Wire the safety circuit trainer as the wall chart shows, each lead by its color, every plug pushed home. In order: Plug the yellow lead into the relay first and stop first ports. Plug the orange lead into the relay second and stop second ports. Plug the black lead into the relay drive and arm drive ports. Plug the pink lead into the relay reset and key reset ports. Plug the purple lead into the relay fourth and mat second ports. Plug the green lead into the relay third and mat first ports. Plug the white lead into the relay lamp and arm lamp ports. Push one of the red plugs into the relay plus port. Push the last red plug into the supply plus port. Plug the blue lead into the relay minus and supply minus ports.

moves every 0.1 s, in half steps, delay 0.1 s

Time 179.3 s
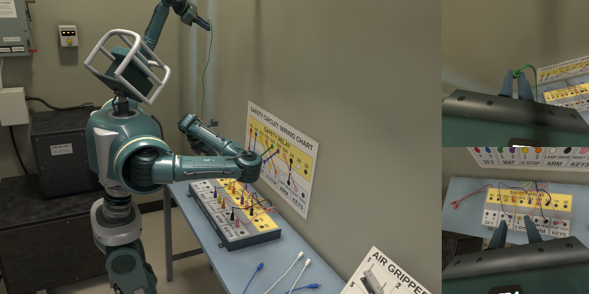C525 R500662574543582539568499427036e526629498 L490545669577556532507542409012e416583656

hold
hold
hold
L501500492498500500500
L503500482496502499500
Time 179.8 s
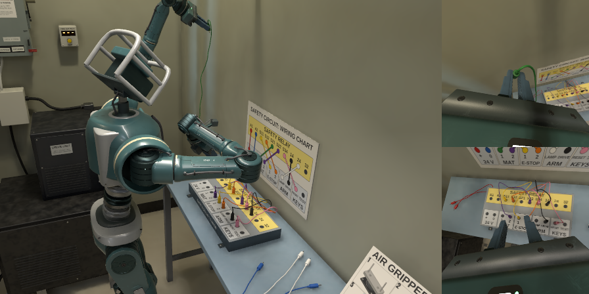C525 R500662574543582539568499427036e526629498 L490545669577556532507542409012e416583656

L505500468494502499500
L509500459494502499500
L511500445492504499500
L514500433490506498500
L516500420488506498500e510490490
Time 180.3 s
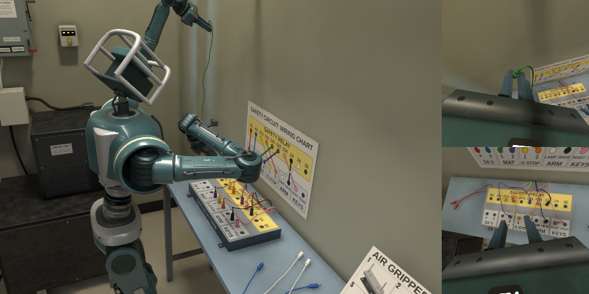C525 R500662574543582539568499427036e526629498 L492546660578557528506537407012e417582656

L518500410488506498500e512488488
L520500398486508498500e519486485
L521502390484508497500e523486482
L524502386482508497500e526484478
L524500384485510495500e529484475
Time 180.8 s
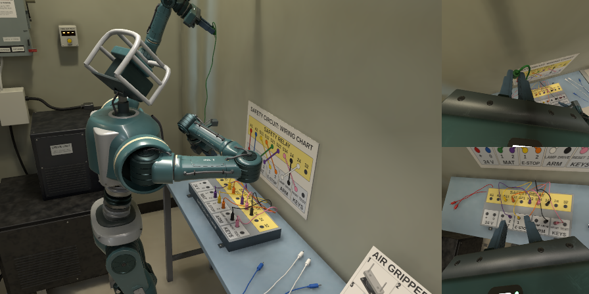C525 R500662574543582539568499427036e526629498 L497546635580558516501525403012e422578652

L522500386485510495500
L521500388484508497500
L520500396484508497500
L519500404487508496500
L516500418489508496500e519486473
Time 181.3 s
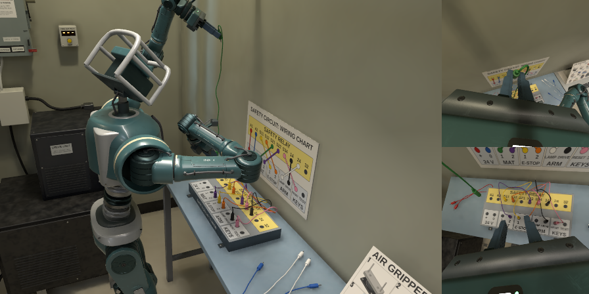C525 R500661574543582539568499427036e526629498 L503546605583556501494511401012e431574644

L513500427490506498500
L510500443492504499500
L510500455492504497500
L508500467
L504500478496502499500
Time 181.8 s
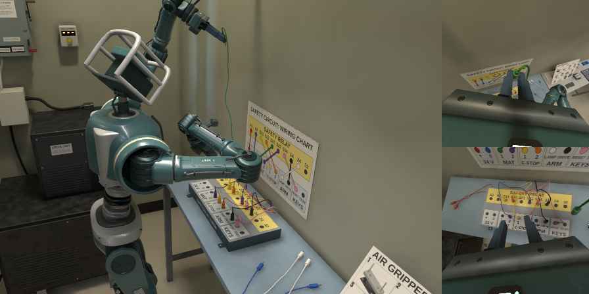C525 R500661574543582539568499427036e526630498 L506547586584554492489502401012e436571637

hold
L501500496
L500500500
hold
hold
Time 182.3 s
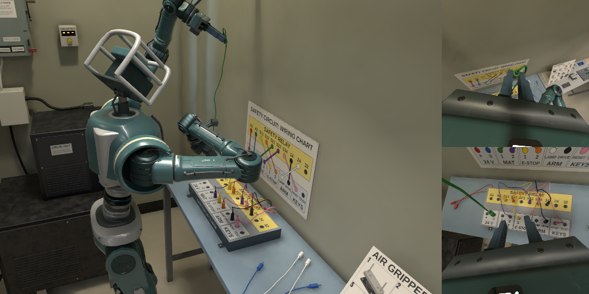C525 R500661574543582539568499427036e526630498 L507547583584554491488501401012e437571636

hold
hold
hold
hold
hold
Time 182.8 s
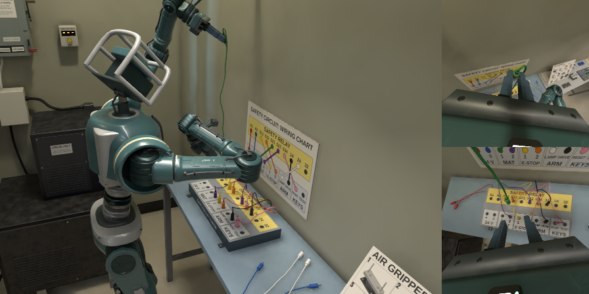C525 R500662574543582539568499427036e526630498 L507547583584554491489501401012e437571636

hold
hold
hold
hold
hold
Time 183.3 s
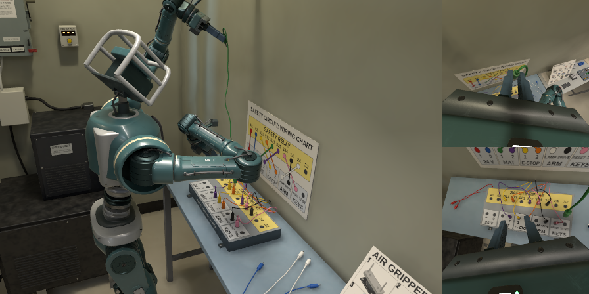C525 R500662574543582539568499427036e526630498 L507547583584554491489501401012e437571636

hold
hold
hold
hold
hold
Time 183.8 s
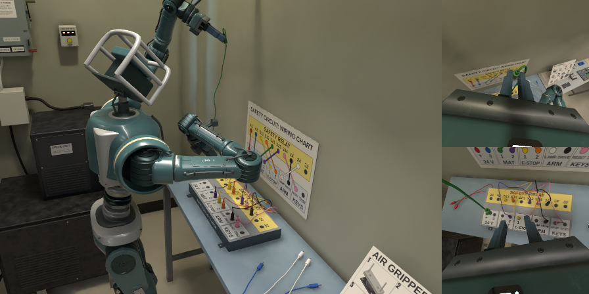C525 R500662574543582539568499427036e526630498 L507547583584554491489501401012e437571636

hold
hold
hold
hold
hold
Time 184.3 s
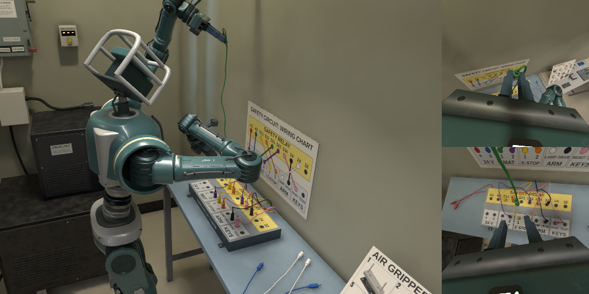C525 R500662574543582539568499427036e526630498 L507547583584554491489501401012e437571636

hold
hold
hold
hold
hold
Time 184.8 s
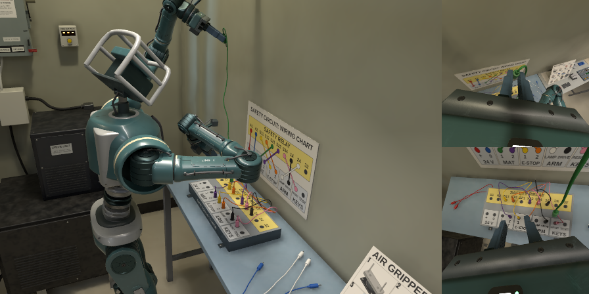C525 R500662574543582539568499427036e526630498 L507547583584554491489501401012e437571636

hold
hold
hold
hold
hold
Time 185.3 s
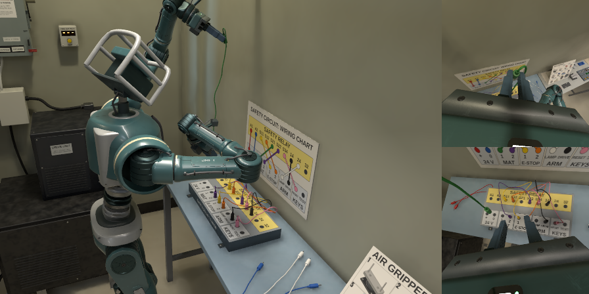C525 R500661574543582539568499427036e526630498 L507547583584554491489501401012e437571636

hold
hold
hold
hold
hold
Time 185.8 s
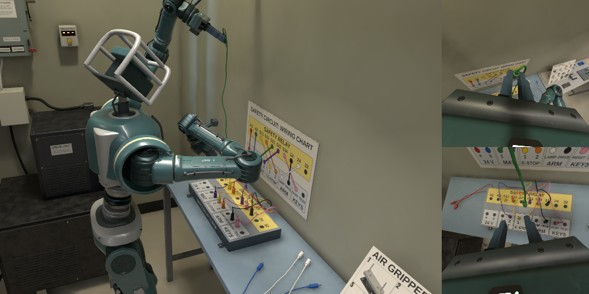C525 R500662574543582539568499427036e526630498 L507547583584554491489501401012e437571636

hold
hold
hold
hold
hold
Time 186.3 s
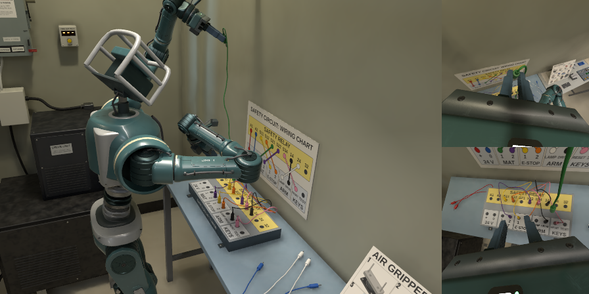C525 R500662574543582539568499427036e526630498 L507547583584554491489501401012e437571636

hold
hold
hold
hold
hold
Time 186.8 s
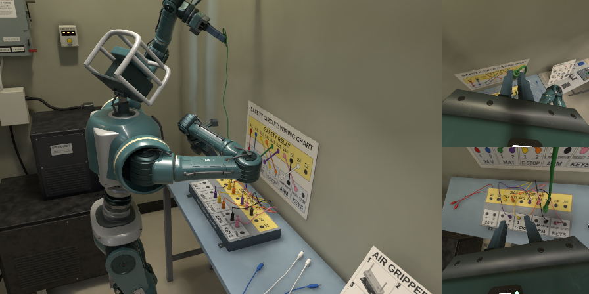C525 R500662574543582539568499427036e526630498 L507547583584554491489501401012e437571636

hold
hold
hold
hold
hold
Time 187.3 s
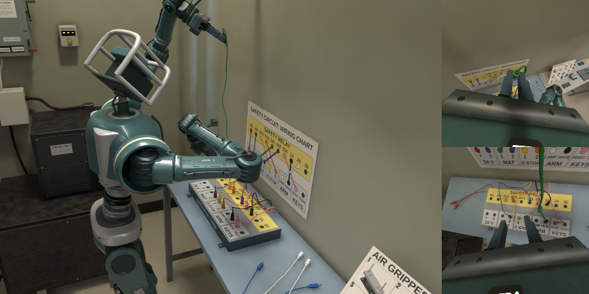C525 R500662574543582539568499427036e526630498 L507547583584554491489501401012e437571636

hold
hold
hold
hold
hold
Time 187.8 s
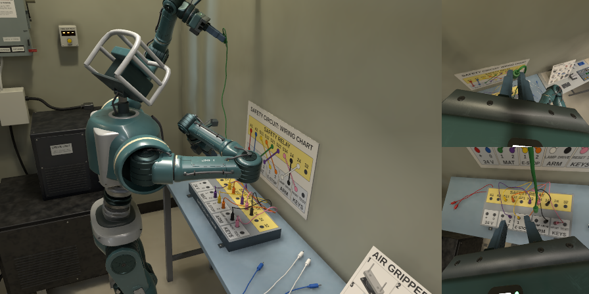C525 R500662574543582539568499427036e526630498 L507547583584554491489501401012e437571636

hold
hold
hold
hold
hold
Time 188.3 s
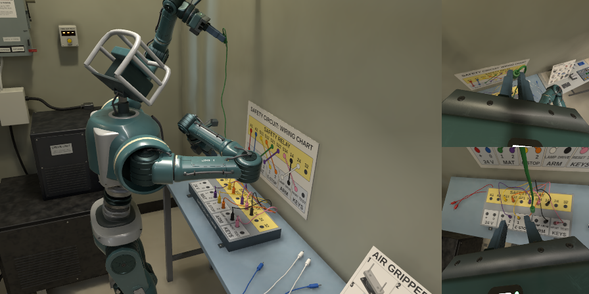C525 R500662574543582539568499427036e526630498 L507547583584554491489501401012e437571636

hold
hold
hold
hold
hold
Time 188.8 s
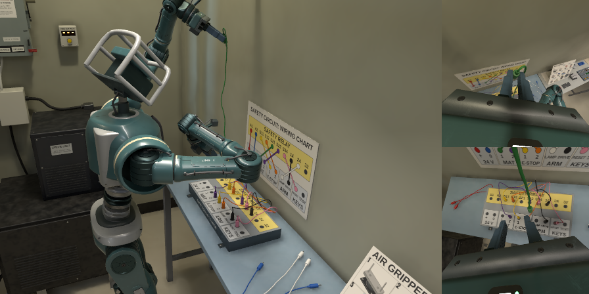C525 R500662574543582539568499427036e526630498 L507547583584554491489501401012e437571636

hold
hold
hold
hold
hold
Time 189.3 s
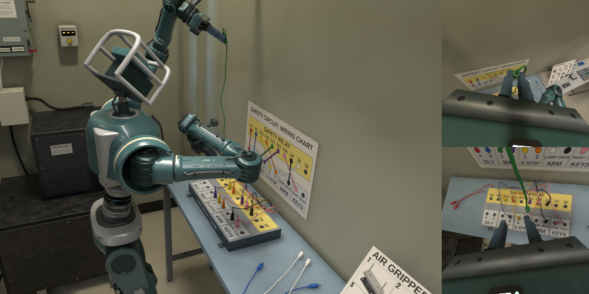C525 R500662574543582539568499427036e526630498 L507547583584554491489501401012e437571636

hold
hold
R513510496
R528522491500500502500
R540534491
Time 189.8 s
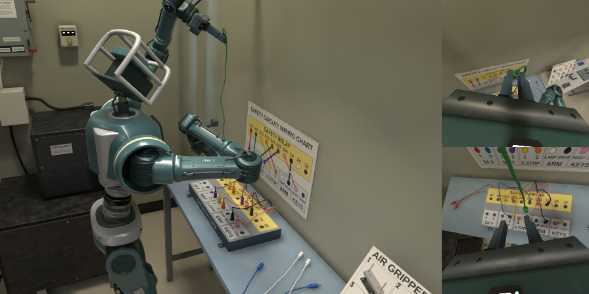C525 R501662573543582539568499427036e526630497 L507547583584554491489501401012e437571636

R545542496
R539548509
R529548519
R521538520
R514526515
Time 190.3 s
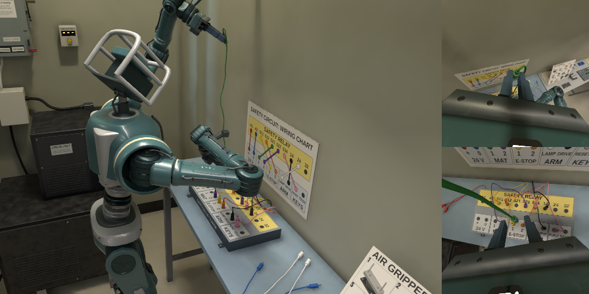C525 R511674574542582539568500427036e526637489 L507547583584554491489501401012e437571636

R507514509
hold
hold
hold
hold
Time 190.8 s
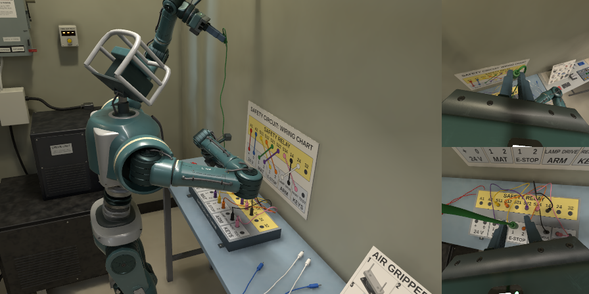C525 R513677576542582539568500427036e526639490 L507547583584554491489501401012e437571636

hold
R500500500500500500464
hold
hold
hold
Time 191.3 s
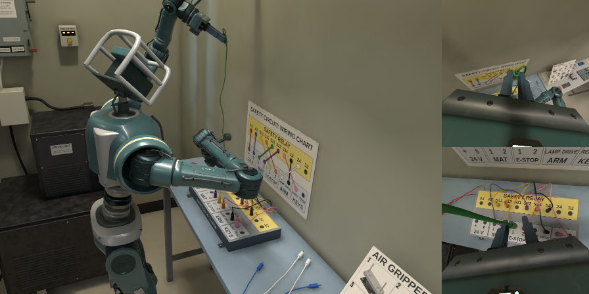C525 R513677576542582539568500427024e526639490 L507547583584554491489501401012e437571636

hold
hold
hold
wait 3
R494508499 L505512509502502502500
R488520498 L511530520504504503500
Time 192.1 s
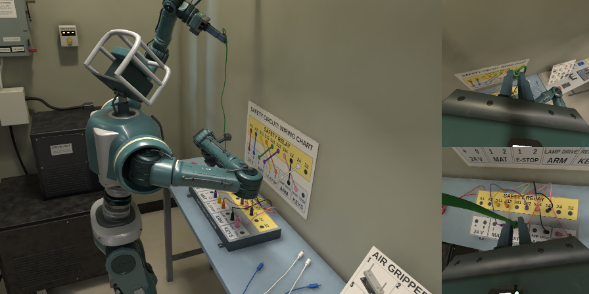C525 R513677576542582539568500427012e526639490 L507547583584554491489501401012e437571636

R482540499 L520554536503506507500
R478554500e495526507 L526572549505506509500
R480560501e493530507 L529582556506508511500
R486562502e494532501 L531586558508510512500
R496562501e492532497 L531590558508510512500
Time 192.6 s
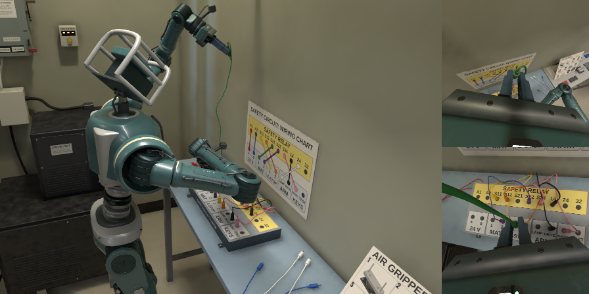C525 R508688576542582539568499427012e525645491 L512562593580559489483504402012e438581646

R502560502e493530493 L531590558508508512500
R506556503e491530494 L530590560508508512500
R510550504e493524495 L530588560508508510500
R515536509e496512497 L530590560508508510500
R522522514 L532590560508508512500
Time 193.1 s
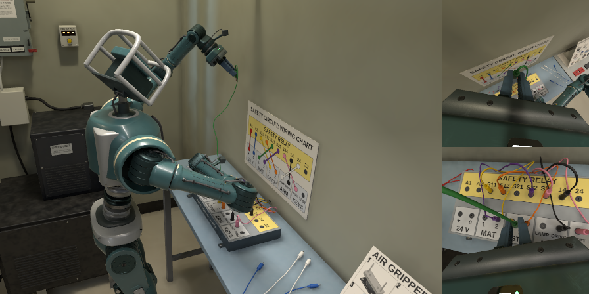C525 R508704577542582539568500427012e523653490 L520586609572568487474509404012e437596657

R529512519 L532588560508510512500
R533506522 L531588558508510512500e493538517
R534506524502500500500 L529590558508508512500
R534510524 L527590553507508509500
R533514522 L523594545507508509500
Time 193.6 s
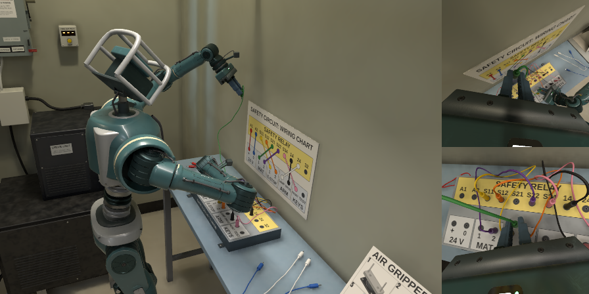C525 R516708582542582539568500427012e522654492 L529610625563576486464513407012e436607662

R532512524 L517600533508508512500
R530508524 L510604522508508512500
R529504521e501492516 L506606513508508510500e497534506
R527502519 L504608511508510510500e497534506
R524500516 L504608511508510512500e502532502
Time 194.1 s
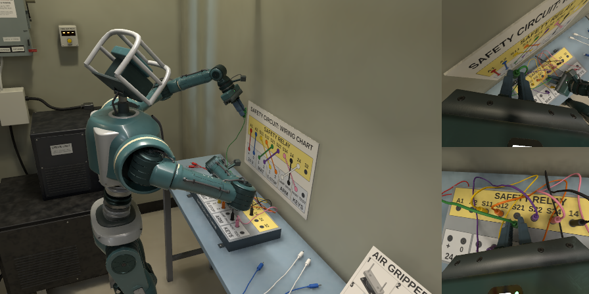C525 R525711588542582539568500427012e522654495 L533637633555583487456515412012e436618665

R518498513 L504612511508508512500
R511498508 L505610509508508512500
R506500503 L505604509507508509500
R502500500 L504596511507508509500
L503574509505506507500
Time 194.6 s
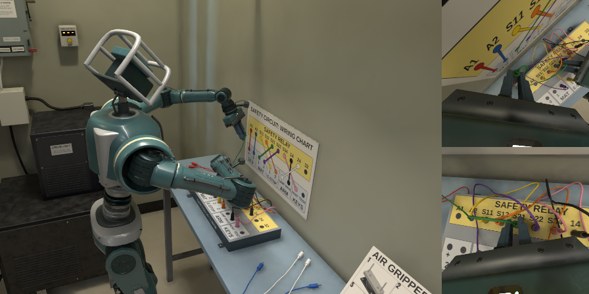C525 R529711591542582539568500427012e522653497 L534667636545589489447516417012e438628664

L501548504503504505500
L500522502
L500506500e500496500
Le500494500
hold
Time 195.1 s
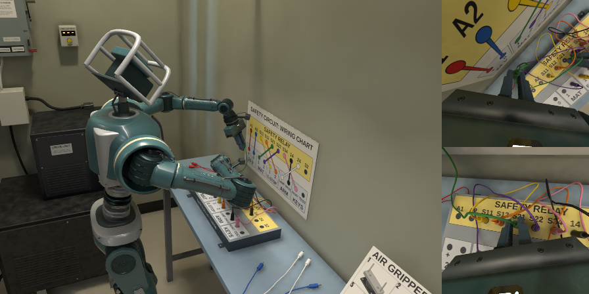C525 R529711591542582539568500427012e522653497 L535678637541590490443516419012e439632664

hold
hold
hold
R500502502503500496500
R500504502505500493500
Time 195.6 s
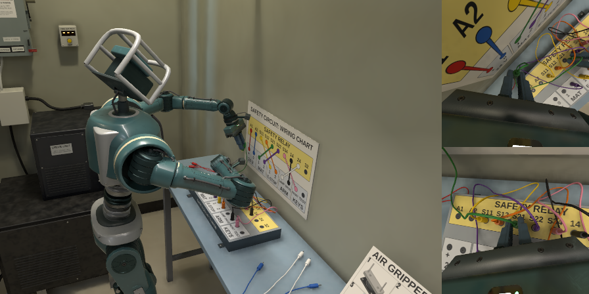C525 R529711591542582539568500427012e522652497 L535678637541590490443516419012e439632664

R500506502505500495500
R502508500
R502510500
R500512500
R500510500
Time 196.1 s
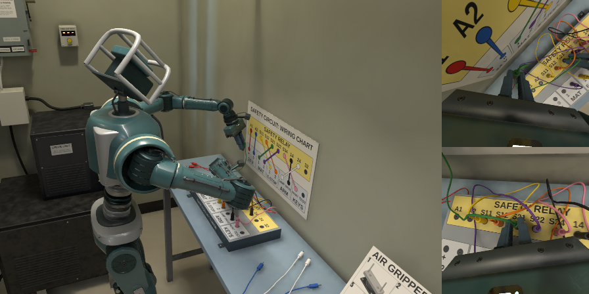C525 R529713592544579541568500427012e521654497 L535678637541590490443516419012e439632664

R500508500
R498506500
hold
hold
R498512500
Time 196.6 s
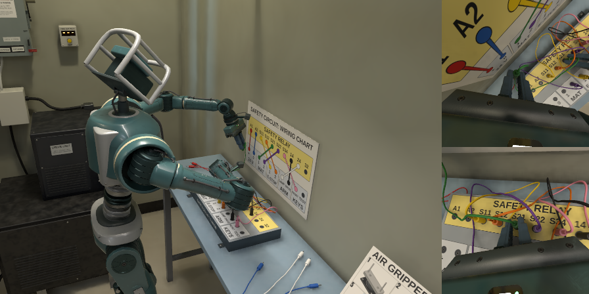C525 R529714591545579542568500427012e521655497 L535678637541590490444517419012e439632664

R498522500
R498526500
R498528500
R498526500
hold
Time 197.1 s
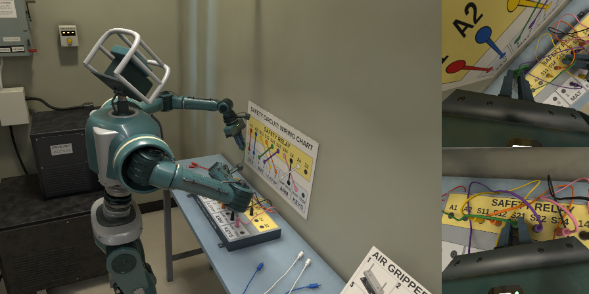C525 R529716591546578542568500427012e520657497 L535678637541590490444517419012e439632664

hold
hold
R498512500499500504514
R498504500499500504509
R502492500
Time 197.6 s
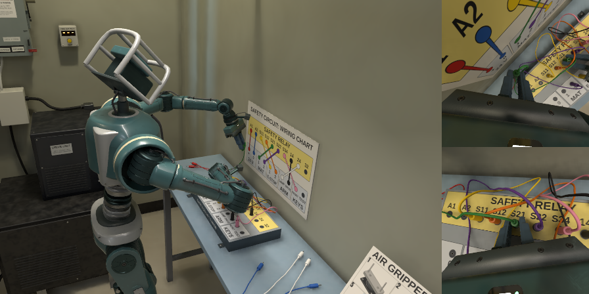C525 R528718591544579542568500427022e520658497 L535678637541590490444516419012e439632664

hold
hold
hold
R496494497 L506506487498498498500
R491486492 L512512468496494497500
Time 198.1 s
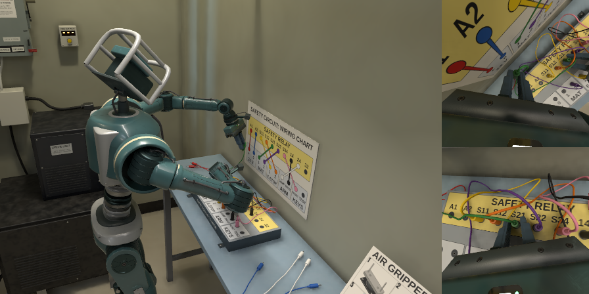C525 R529717591544579542568501427021e520657496 L535678637542590490444517419012e439632664

R486470487500500502500 L522520441495486495500
R483452483499500504500e513474486 L530526420493482491500
R482432485501500508500e517460485 L528530409492480490500e536514478
R484416485502500513500e518454481 L518530410490480490500
R489410482501498516500 L490520427490482490500
